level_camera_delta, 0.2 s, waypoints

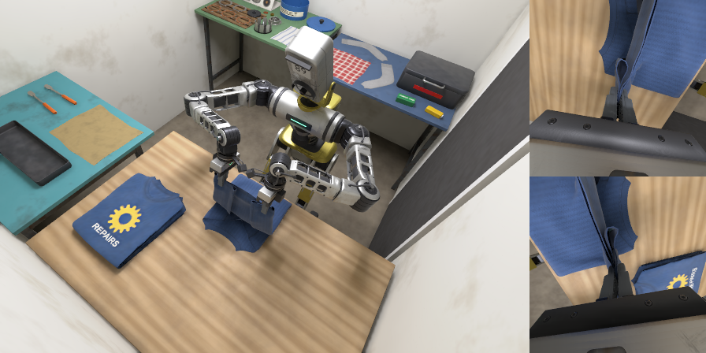R -89 870 613, -13 97 -19, -54 -23 -81, 4. L 74 870 504, -13 97 -19, 54 23 81, 5. Base. Camera 1841, 7 80 60, 100 -8 0

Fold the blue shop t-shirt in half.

R494523492511500492496 L495523492510500492502
